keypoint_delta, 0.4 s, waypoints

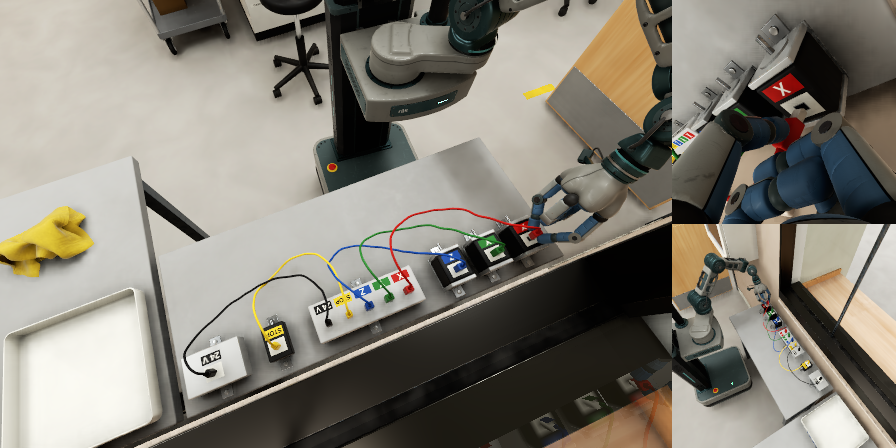R 397 615 237, -40 87 -29, 43 -10 -90, 8, tips 0 -7 157, -17 0 122, 0 20 159, 23 0 93. Base. Camera 717, -4 92 38, 100 4 0

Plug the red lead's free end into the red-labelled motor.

R500508500503499493497501506t500517490i493500485m500475487r501500505 B500500500
